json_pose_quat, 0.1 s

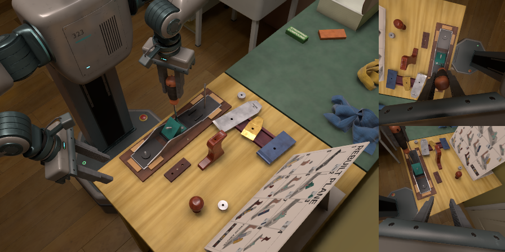R 468 -246 194, 25 44 -86, 87 -50 0, 51. L 407 47 201, 0 1 -100, -94 -35 0, 35. Base. Camera 906 -346 959, -41 37 -83, 70 71 -3
{"right": {"position": [0.468, -0.246, 0.194], "rotation": [0.133, -0.835, -0.485, -0.225], "gripper": 0.051}, "left": {"position": [0.407, 0.047, 0.201], "rotation": [0.006, -0.821, 0.571, 0.005], "gripper": 0.035}, "base": [0.000, 0.000, 0.000]}

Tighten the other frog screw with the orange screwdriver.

{"right": {"position": [0.469, -0.246, 0.194]}, "left": {"position": [0.407, 0.046, 0.199], "rotation": [0.003, -0.622, 0.783, 0.001], "gripper": 0.001}}
